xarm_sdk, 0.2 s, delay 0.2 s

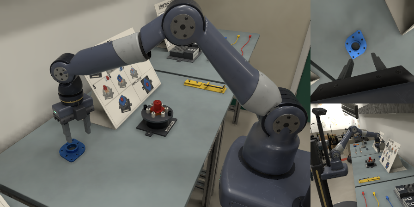R 616 193 76, 0 0 -100, -35 -94 0, 56. Base. Camera 114 700 584, 36 -78 -51, -91 -42 0
arm.set_servo_cartesian([615.8, 193.3, 76.2, -180.0, -0.1, -20.3])
arm.set_gripper_position(433)
base.move(0.0, 0.0, 0.0)

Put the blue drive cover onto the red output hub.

arm.set_servo_cartesian([645.9, 198.2, 48.7, -179.8, -0.5, -20.3])
